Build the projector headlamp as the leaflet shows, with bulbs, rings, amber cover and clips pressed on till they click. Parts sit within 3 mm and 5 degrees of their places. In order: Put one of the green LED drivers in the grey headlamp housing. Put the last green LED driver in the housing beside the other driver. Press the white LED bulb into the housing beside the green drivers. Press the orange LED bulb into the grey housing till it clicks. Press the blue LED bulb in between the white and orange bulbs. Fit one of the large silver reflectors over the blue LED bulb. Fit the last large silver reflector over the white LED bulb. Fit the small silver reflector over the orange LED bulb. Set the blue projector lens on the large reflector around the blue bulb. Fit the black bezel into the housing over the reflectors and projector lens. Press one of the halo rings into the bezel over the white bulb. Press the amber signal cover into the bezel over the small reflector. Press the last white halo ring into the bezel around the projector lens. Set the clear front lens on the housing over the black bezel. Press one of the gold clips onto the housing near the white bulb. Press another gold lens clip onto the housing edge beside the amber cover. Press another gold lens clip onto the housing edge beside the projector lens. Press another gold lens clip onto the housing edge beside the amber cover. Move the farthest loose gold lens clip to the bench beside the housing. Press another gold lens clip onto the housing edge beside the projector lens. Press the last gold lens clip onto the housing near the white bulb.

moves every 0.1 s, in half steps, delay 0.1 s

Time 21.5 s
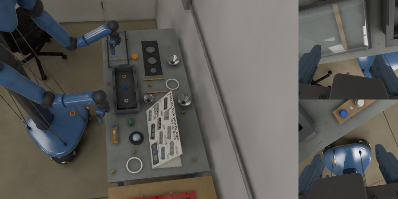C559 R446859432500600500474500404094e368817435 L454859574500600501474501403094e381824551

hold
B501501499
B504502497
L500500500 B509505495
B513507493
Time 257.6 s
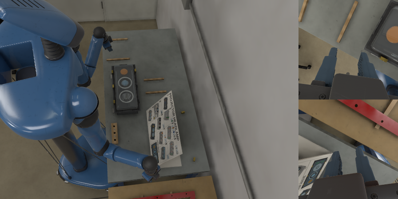C559 R522857334510599495431503428028e451831369 L447835556516593534538526411040e411831480

R500546500e499540501 L500546500e499540496
R500552500e496542501 L500552500e496542493
R499544501e499542501 L499546501e499542496
R499540501e500542500 L499540501e500542500
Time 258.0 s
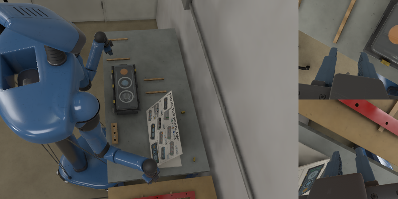C559 R522868334510599495431503428028e450841369 L447846556516593534538526411040e410841479

R500540500e500542500 L500540500e500542500
R501540499e500542500 L501540499e500542500
R501538499e501540499 L500538500e501540501
R500538500e500540500 L500538500e501540501
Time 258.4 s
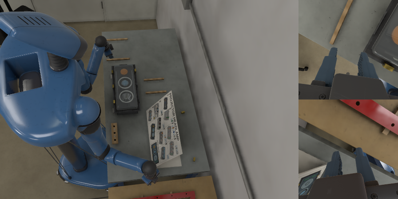C559 R523877334510599495431503428028e450850369 L447855556516593534538526411040e410850479

R499532501e501540499 L500532500e503540506
R499518501e504530499 L500518500e505530509
hold
hold
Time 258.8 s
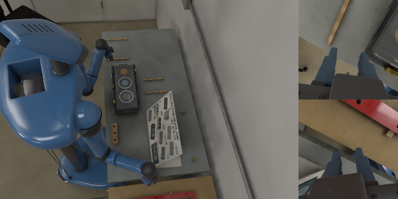C559 R522882334510599494431503428028e451856369 L447859556516592534538526411040e411857481

L499500499
R499502499
hold
R514500495501504501500
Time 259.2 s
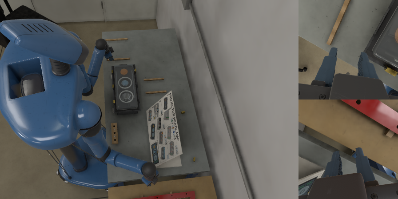C559 R522882334510599495431503428028e451856369 L447859556516593534538526411040e411856480

R537500488503512500500
R563500480507520502500
R583500476513528502500
R590500480515532505500
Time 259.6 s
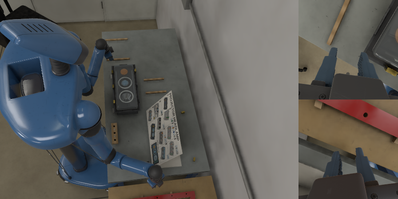C559 R532882331509600498423505436028e459855365 L447859556516593534538526411040e411856480

R587500488518530508500
R578498497521528508500
R569498505522528510500
R562498511522526512500
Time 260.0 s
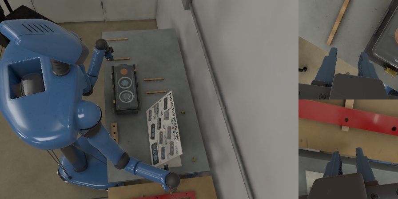C559 R553882329502599513409507459028e482846354 L447859556516593534538526411040e411856480

R556498517521524514500
R550498519521522514500
R544498522518518511500
R545498526518520508500
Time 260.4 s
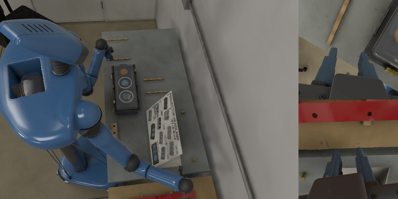C559 R563882332495596527403503474028e492839350 L447859556516593534538526411040e411856480

R554498535518524505500
R559496547520528504500
R560496554523530501500
R557500559523530501500
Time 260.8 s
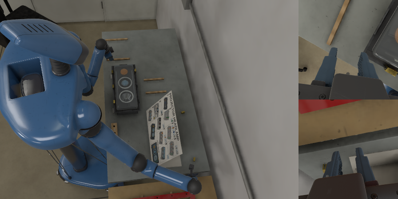C559 R575881341498591541400500493028e502831348 L447859556516593534538526411040e411856480

R553504568521530500500
R552508575521530497500
R550514582523530495500
R543514577520526495500
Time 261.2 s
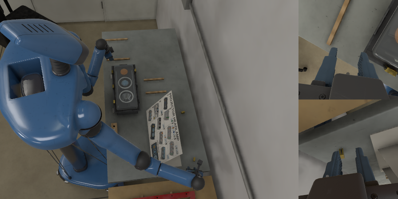C559 R588883359511582557402500519028e507827351 L447859556516593534538526411040e411856480

R532512565516520496500
R519508542510514496500
R506504519
R501500504501502499500
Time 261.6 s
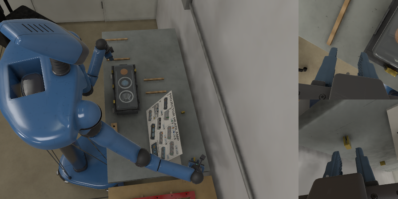C559 R593885369518577561404499529028e506828354 L447860556516593534538526411040e411856480

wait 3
R499500499
R500500497
hold
hold
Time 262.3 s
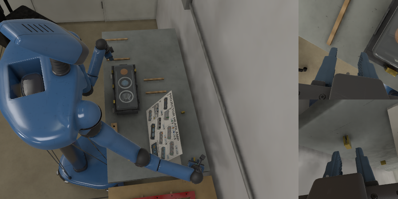C559 R593885368519576562404500529028e506829354 L447860556516593534538526411040e411856480

hold
R499500501496494501500
R500498503491490502500
R501498504491488502500
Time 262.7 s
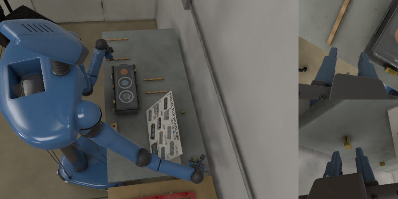C559 R593885369517578560404500527028e507828355 L447859556516593534538526411040e411856480

R501500504493490501500
R500500503494494500500
hold
hold
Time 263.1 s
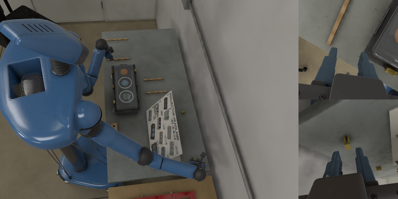C559 R593885369513581557402500521028e509826356 L447860556516593534538526411040e411856480

hold
R504508513
R507522526
R506536522
R501544510
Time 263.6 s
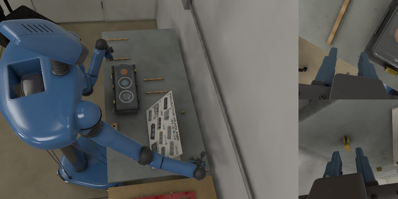C559 R594888373513581557402500521028e511824357 L447859556516593534538526411040e411856480

R500528503
hold
hold
R499500499500500500472
